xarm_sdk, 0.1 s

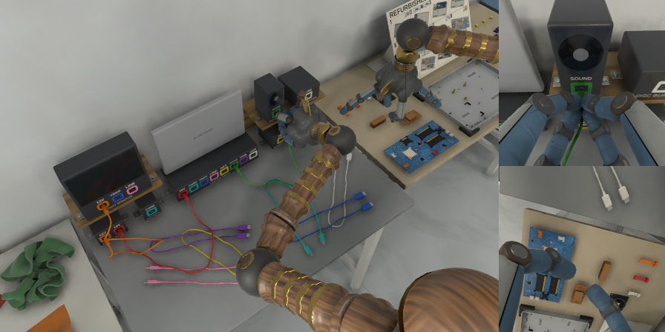R 653 -331 198, 0 0 -100, 86 -51 0, 28, tips 0 -24 163, 145 0 158, 0 24 163, -146 0 157. L 843 -69 168, 88 -1 -47, 32 -72 62, 6, tips 0 13 179, 13 0 179, 1 -13 179, -13 1 179. Base. Camera 87 520 1184, 52 -31 -80, -56 -83 -5
right.set_servo_cartesian([652.6, -331.0, 197.9, -179.9, -0.2, 59.6])
right.set_gripper_position(121)
right.move_thumb(0.0, -23.5, 162.7)
right.move_index(145.2, 0.2, 157.9)
right.move_middle(-0.1, 23.9, 163.1)
right.move_ring(-146.0, -0.2, 157.5)
left.set_servo_cartesian([843.1, -68.9, 168.3, 126.9, -39.0, 63.7])
left.set_gripper_position(26)
left.move_thumb(0.0, 12.6, 179.1)
left.move_index(12.7, -0.1, 179.1)
left.move_middle(0.6, -12.9, 179.2)
left.move_ring(-13.1, 0.7, 179.2)
base.move(0.0, 0.0, 0.0)

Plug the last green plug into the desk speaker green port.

right.set_servo_cartesian([652.9, -331.0, 197.7, -179.8, -0.2, 59.6])
right.set_gripper_position(120)
right.move_thumb(0.0, -23.6, 162.6)
right.move_index(144.7, 0.2, 158.4)
right.move_middle(-0.1, 24.0, 163.0)
right.move_ring(-145.3, -0.2, 157.7)
left.set_servo_cartesian([850.3, -69.0, 169.4, 126.7, -39.1, 63.9])
left.set_gripper_position(0)
left.move_thumb(0.0, 12.3, 178.5)
left.move_index(11.9, -0.4, 178.7)
left.move_middle(-9.3, 2.1, 170.2)
left.move_ring(2.0, -8.3, 170.2)
base.move(0.0, 0.1, 0.0)
